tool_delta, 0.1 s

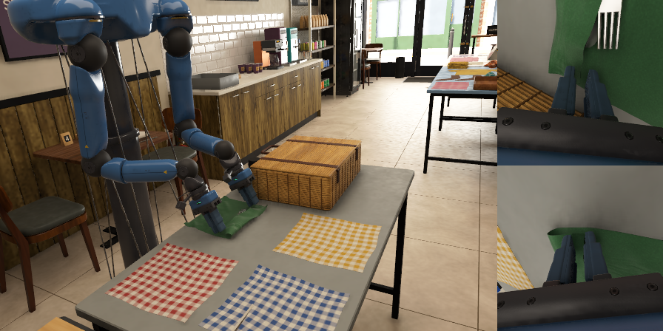R -147 627 1126, 40 88 -24, -77 47 44, 16. L -31 628 1312, 41 88 -23, -76 48 43, 16. Base. Camera 1451, -3 34 94, 100 7 0

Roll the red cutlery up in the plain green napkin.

R501502489 L500502489500500500500 B500500500
